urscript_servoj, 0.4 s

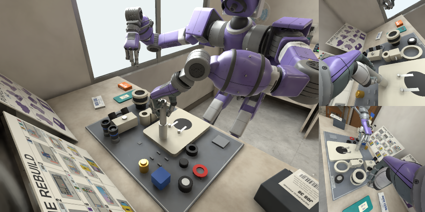R joints 62 67 2 117 90 -92 -7, 446 -309 218, 0 0 -100, 76 65 0, 4, tips 15 37 125, 24 56 125, 6 57 125, -10 40 66. L joints 118 31 -80 89 91 -61 -8, 570 2 146, 0 1 -100, -42 91 1, 17, tips 17 -32 124, 23 -63 124, 6 -64 125, -10 -42 57. Torso joints 343. Base. Camera 932 361 514, -58 -60 -55, -72 69 -1
servoj([1.0856, 1.1628, 0.0378, 2.0397, 1.5767, -1.6105, -0.1270]) # right
rq_move(245) # right
set_thumb([0.015, 0.037, 0.125]) # right
set_index([0.024, 0.056, 0.125]) # right
set_middle([0.006, 0.057, 0.125]) # right
set_ring([-0.010, 0.040, 0.066]) # right
servoj([2.0509, 0.5387, -1.4007, 1.5593, 1.5814, -1.0623, -0.1406]) # left
rq_move(210) # left
set_thumb([0.017, -0.032, 0.124]) # left
set_index([0.023, -0.063, 0.124]) # left
set_middle([0.006, -0.064, 0.125]) # left
set_ring([-0.010, -0.042, 0.057]) # left
set_torso([0.343])
set_base([0.000, 0.000, 0.0000])

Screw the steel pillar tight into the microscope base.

servoj([1.0836, 1.1632, 0.0394, 2.0382, 1.5772, -1.6102, -0.1291]) # right
rq_move(243) # right
set_thumb([0.015, 0.037, 0.124]) # right
servoj([2.0221, 0.2817, -1.2702, 1.0154, 1.9445, -1.5244, -1.2205]) # left
rq_move(249) # left
set_thumb([0.016, -0.043, 0.120]) # left
set_index([0.023, -0.059, 0.123]) # left
set_middle([0.006, -0.059, 0.123]) # left
set_base([0.000, 0.000, -0.0001])
